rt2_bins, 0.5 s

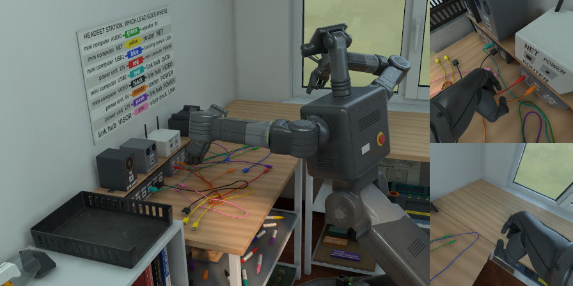R 398 -337 267, 35 21 -91, 52 -86 0, 6, tips 17 32 107, 18 62 108, 7 43 74, -10 40 66, -21 39 60. L 616 154 69, 38 -19 -91, 6 -97 23, 7, tips 18 -31 106, 18 -63 108, 6 -43 74, -10 -40 66, -22 -39 59. Base. Camera -742 1426 907, 64 -66 -38, -73 -68 -6

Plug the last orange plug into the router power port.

0 128 128 128 128 128 128 238 128 128 128 128 128 128 128 128 128 128 128 128 128 128 128 113 116 131 137 137 55 236 128 128 128 128 128 128 128 128 128 128 128 128 128 128 128 128 128 128
